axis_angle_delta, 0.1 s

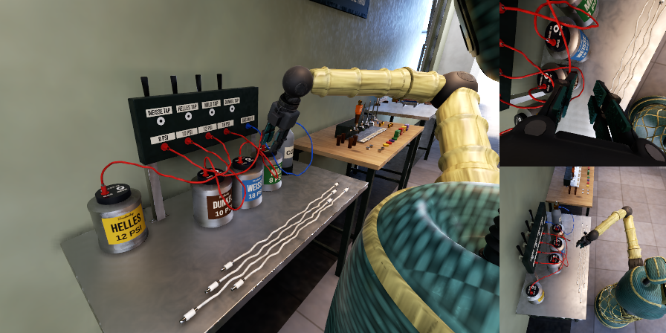R 644 -279 381, 44 -4 -89, -89 -10 -44, 32. Base. Camera 81 315 638, 69 -61 -39, -66 -75 0

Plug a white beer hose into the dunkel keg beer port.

position: -1.9 2.6 -4.1; rotation: 0.51 0.38 -0.77 18.9
base: 0.0 0.0 0.0
